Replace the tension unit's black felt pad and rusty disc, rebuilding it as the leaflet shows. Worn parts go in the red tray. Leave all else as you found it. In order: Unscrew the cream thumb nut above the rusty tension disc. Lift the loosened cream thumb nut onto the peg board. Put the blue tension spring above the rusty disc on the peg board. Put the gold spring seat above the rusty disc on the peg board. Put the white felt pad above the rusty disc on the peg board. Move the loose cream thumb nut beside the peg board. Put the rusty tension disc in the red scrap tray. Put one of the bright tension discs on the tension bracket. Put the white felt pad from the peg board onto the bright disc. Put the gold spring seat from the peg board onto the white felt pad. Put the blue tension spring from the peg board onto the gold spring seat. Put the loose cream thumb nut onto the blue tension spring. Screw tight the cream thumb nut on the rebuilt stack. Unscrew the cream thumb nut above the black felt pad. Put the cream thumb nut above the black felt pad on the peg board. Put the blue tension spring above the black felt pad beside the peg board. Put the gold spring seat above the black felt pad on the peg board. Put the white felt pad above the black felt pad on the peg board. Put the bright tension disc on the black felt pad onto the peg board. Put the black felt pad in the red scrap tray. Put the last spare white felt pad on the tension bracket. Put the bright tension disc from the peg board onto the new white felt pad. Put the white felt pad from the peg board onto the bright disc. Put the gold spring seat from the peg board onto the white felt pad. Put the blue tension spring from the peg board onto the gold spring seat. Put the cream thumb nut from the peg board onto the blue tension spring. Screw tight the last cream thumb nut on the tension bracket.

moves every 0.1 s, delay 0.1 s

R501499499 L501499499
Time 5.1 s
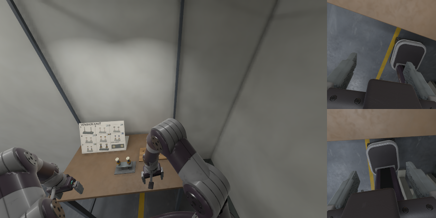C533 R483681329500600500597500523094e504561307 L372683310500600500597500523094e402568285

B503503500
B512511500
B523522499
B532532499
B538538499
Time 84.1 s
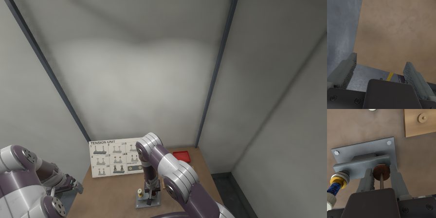C533 R482718324500600500599500511033e486591320 L372683310501600500597500523094e401566285

Re515503484
R503500498500500500493e515503484
R503500498500500500504e515503484
Re515503484
Re515503484
Re515503484
Re515503484
Re515503484
Re515503484
Re515503484
hold
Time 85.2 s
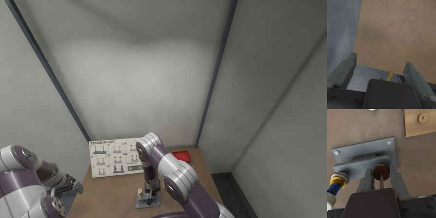C533 R483718324500600501599500511033e487591320 L372683310501600500597500523094e401566285

hold
hold
R503486498
R503472498500500499500
R503467498
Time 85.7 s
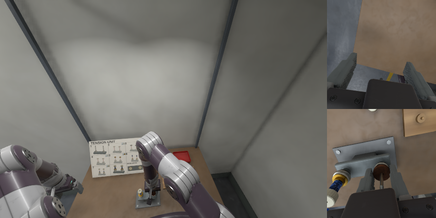C533 R483714323500600501599500511033e487589320 L373683310501600500597499523094e402566285

R503475498
R503487498
hold
hold
hold
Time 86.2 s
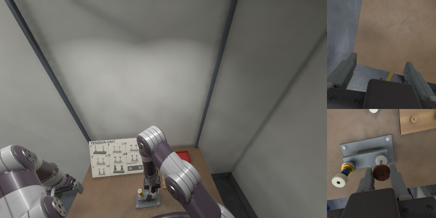C533 R483705324500600500599500511033e490579317 L372683310501600500597500523094e401566285

hold
R502500498
R500498498500501500500
R498496499
R496494500499500501500
R495492500499499502500
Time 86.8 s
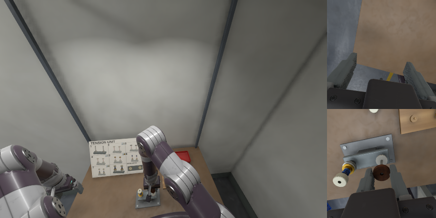C533 R482705323500600500600500510033e489578317 L372683310501600500597500523094e401566285

R494490500499499502500
R495490500
R500493499
R505496499500500500500
R507497500500500499500
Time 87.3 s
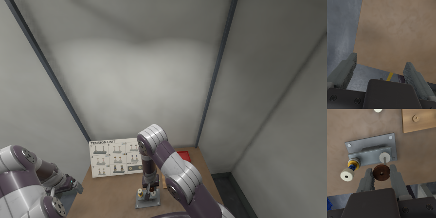C533 R480701324498600499599502511033e491575316 L372683310501600500597499523094e401567285

R507498500501500499500
Re519506479
R503500498501500499500e519507478
Re519507479
Re519507479
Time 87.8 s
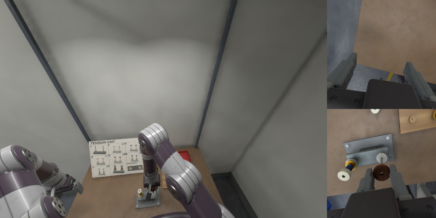C533 R482700324499600500599501511033e491574316 L372683310501600500597500523094e401567285

Re519507479
hold
hold
hold
hold
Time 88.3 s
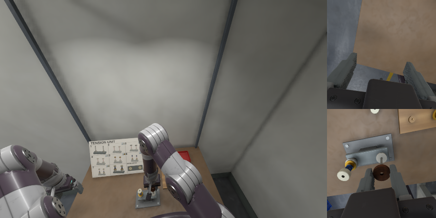C533 R482700324499600500599501511033e491574316 L372683310501600500597500523094e401566285

hold
R508498508502500499500
R516498518503500499500
R524501527505501499500
R530505532507501499500e532509502 Le500501500
R534507536507500498500e526508518
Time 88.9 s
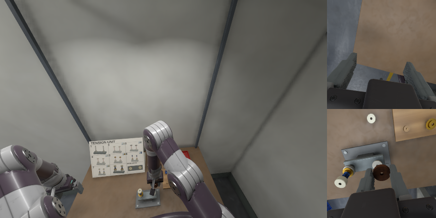C533 R488701331498600503599502511033e496575321 L372684311501600500597499523094e401567286

R536509535507500498500e528511518
R535508537507500499500
R535510538507500500500
R535511539508500499500
R534512539508501499500
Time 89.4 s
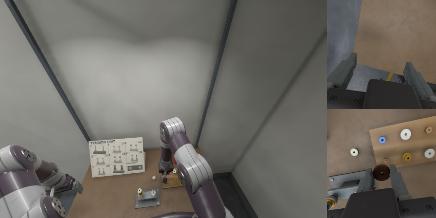C533 R504704352499599515599500511033e511579332 L372682310501600500597500523094e401566285

R534512539508501500500
R534513539508500500500
R534514538508500500500
R533515537507500500500
R532517537507500500500
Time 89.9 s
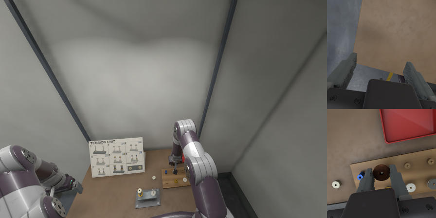C533 R522711373499596527599498510033e526588341 L372682310501600500597500523094e401566285

R532517537508501500500
R526515530507501500500
R519511522506500500500
R511506512
hold
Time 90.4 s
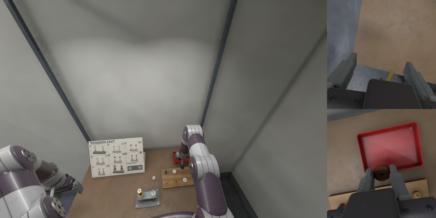C533 R536719390499593538600497509033e537601345 L372682310500600500597500523094e401566284

hold
hold
hold
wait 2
R501498500
hold
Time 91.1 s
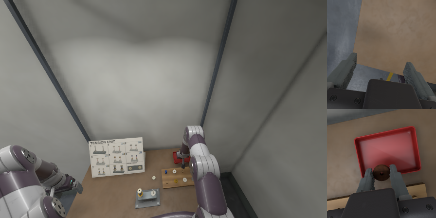C533 R537720391499592539600497509033e538602345 L372682310500600500597500523094e401566285

hold
hold
R499508503
R497517507501499500500
R497524506
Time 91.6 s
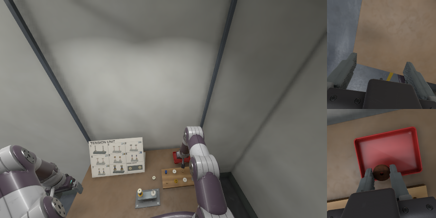C533 R536722393499592538600497509033e538603346 L372682310500600500597500523094e401566285

R499527502
R500523500
R500515499500499500515
R500507499500499500507
hold
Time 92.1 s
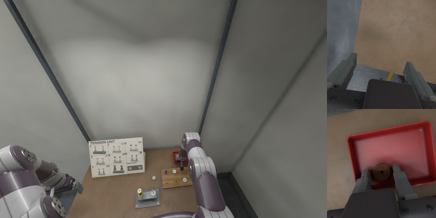C533 R535734394499592539599497511048e538615347 L372682310500600500597500523094e401566284

R501499499
hold
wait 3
R500499498
hold
hold
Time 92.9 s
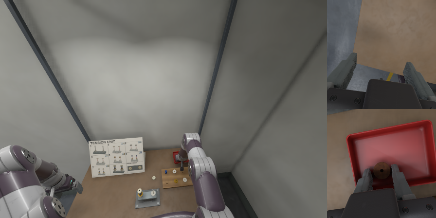C533 R535734394499592539599497511040e538616347 L372682310500600500597500523094e401566285

hold
R500484499
R502470497
R508471485497500500500
R516481470493501500503
R522492459490501500500
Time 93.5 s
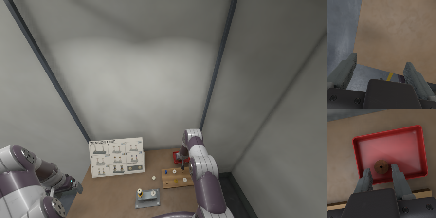C533 R537725391499593538599497511040e539606346 L372682310501600500597500523094e401566284

R525500454488500500500
R525505451486500500500
R525506451486500500505
R525506451486500500500
R524505453487500499500
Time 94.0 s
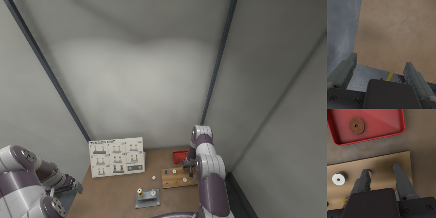C533 R549725368499598518599499511048e549600344 L372682310501600500597500523094e401566285

R520502462488500499500
R514500473491500500500
R507500485494500500500
hold
hold
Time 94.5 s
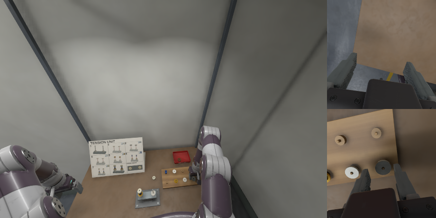C533 R558726352500600501599500511048e557600343 L372682310500600500597500523094e401566285

hold
R502506499
R503512500
R503513500
R502509500
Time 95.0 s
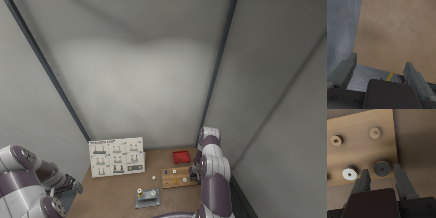C533 R558729352500600500599500511048e557603343 L372682310500600500597500523094e401566285

hold
R500500500
hold
R500499499500500500479
hold
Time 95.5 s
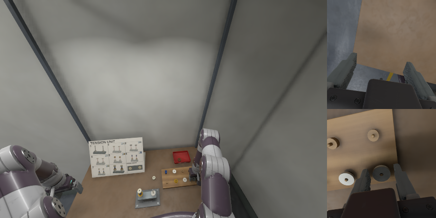C533 R559731352500600500599500511048e557605343 L372682310500600500597500523094e401566285

hold
hold
R500500499501500500493
R500500499501500500504
hold
hold
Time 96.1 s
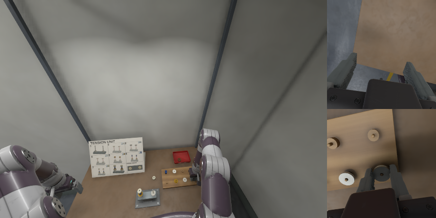C533 R559731352500600500599500511033e557605343 L372682310500600500597500523094e401566285

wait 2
R500488499
R498477498
R488470494
R475468489
R463469484499500500500e466471487 Le499500501
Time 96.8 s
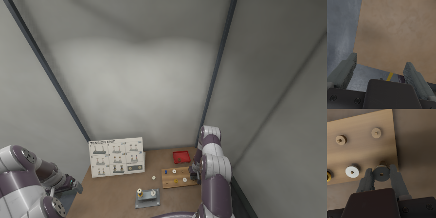C533 R556724351500600501599500511033e555597342 L372682310500600500597500523094e401566285

R455472480e459474482 Le498500501
R452475478e457476481 Le498500501
R451477477e457478484
R451479477e457479484
R452480478e456481483
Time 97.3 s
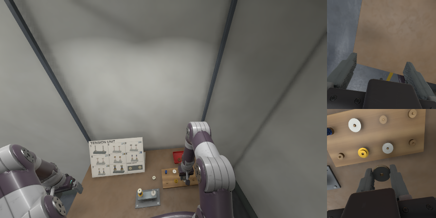C533 R534708344500600501599500511033e535583332 L372682310501600500597500523094e401566285

R451481478e459483478 Le499500500
R450482479e460485475
R449482481500500500500e462486471
R449483482
R448485481
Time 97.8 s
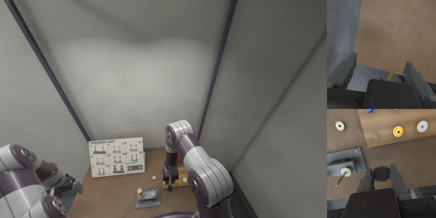C533 R507699332500600501599500511033e514573320 L372682310501600500597500523094e401566285

R450486480
R459490483
R470493488
R484497493
R495499497
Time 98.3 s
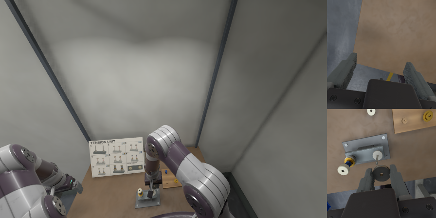C533 R484693324500600501599499511033e500569308 L372682311501600500597500523094e401566286

hold
hold
R501510500
R500520501
R500523502500500500500
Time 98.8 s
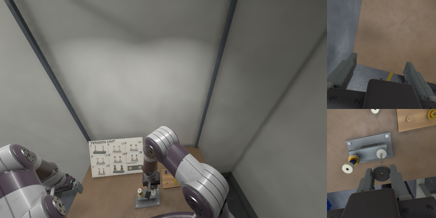C533 R482694323500600500599500511033e498571308 L372682311500600500597500523094e401566286

R501521500
R502515499
R501509499
hold
R501501499
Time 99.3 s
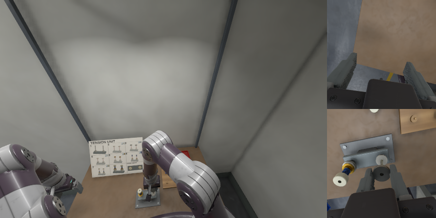C533 R482704324500600500599500511033e495579312 L372682310501600500597500523094e401566285

hold
hold
R501507499
R501516499
R501523499
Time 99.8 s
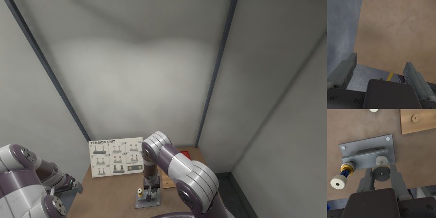C533 R482707324500600500599500511033e494581312 L372682311501600500597500523094e401566285

R501525499
R501520499
R501513499500500500514
R501506499500500500511
hold
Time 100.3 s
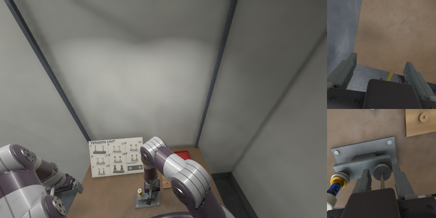C533 R482717323501600499599499511046e492591315 L372682310501600500597500523094e401566285

hold
hold
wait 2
R501486500
R501472500
R501462499
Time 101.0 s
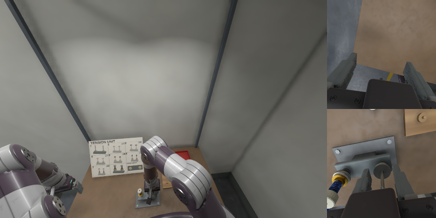C533 R482714324500600500599500511044e492590315 L372682310501600500597499523094e401566285

R503460502
R515470514
R529486528500500500500
R536502537
R538512539
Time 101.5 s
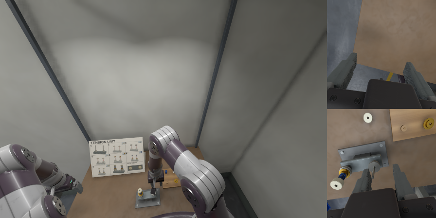C533 R490700332500600500599500511044e501576315 L372682311501600500597499523094e401566286

R539519538
R538523537
R537526536
R536528535
R535531534
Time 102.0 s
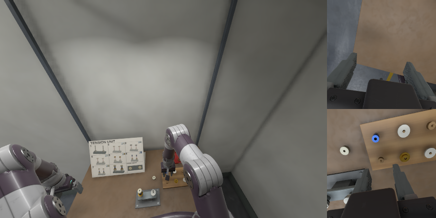C533 R509712352500600499599500511044e516587330 L372682310501600500597500523094e401566285

R534532532
R527528525
R519521518
R511511509
hold
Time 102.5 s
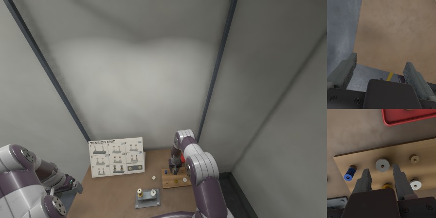C533 R521726365500600499599500511044e526603339 L372682310500600500597500523094e401566285

hold
hold
R500505499
R499510499
R500510499
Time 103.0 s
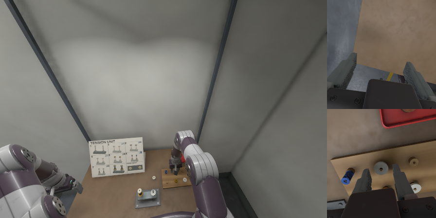C533 R522728366500600500599500511044e527605340 L372682310501600500597500523094e401566285

R501507499
hold
hold
R501500499500500501479
hold
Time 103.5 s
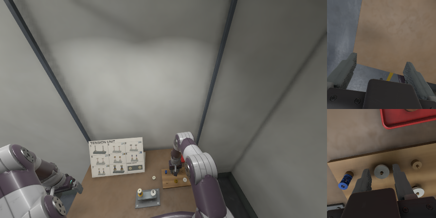C533 R522730366500600500599500511044e527608340 L372682310501600500597500523094e401566285

R500499499500500500500
hold
hold
R501500499500500500493
R501500499500500500504
R501499500
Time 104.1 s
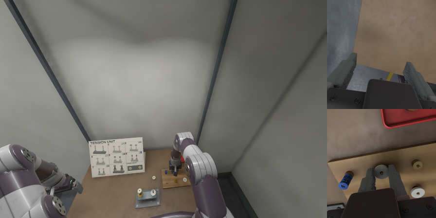C533 R522731365500600500599500511029e527608340 L372682310501600500597500523094e401566285

hold
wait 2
R501489499
R500478498
R494471492
R487469485
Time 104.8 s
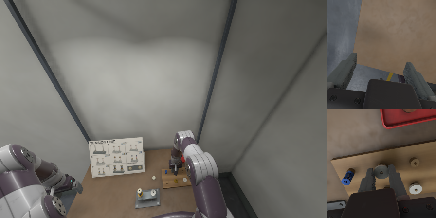C533 R521726365500600500599500511029e527604340 L372682310501600500597500523094e401566285

R480468478
R474469472
R471471469
R470474467
R470476467
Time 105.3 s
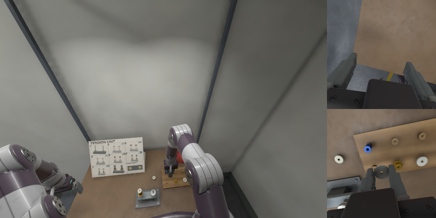C533 R510710354501600501599499511029e518587331 L372682310501600500597500523094e401566285

R470477466
R469478466
R468480466
R468482465
R469484466
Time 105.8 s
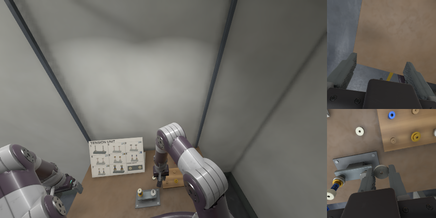C533 R494698336500600501599499511029e506575318 L372682310501600500597500523094e401566285

R475488472
R483492480
R491496490
hold
R501500499
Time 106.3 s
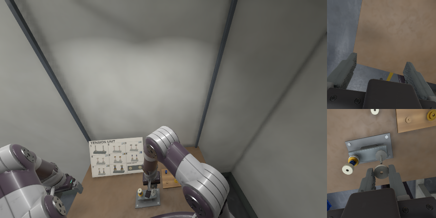C533 R482693324500600500599500511029e500570308 L372682311501600500597500523094e401566286

hold
hold
hold
R501509498
R502519497
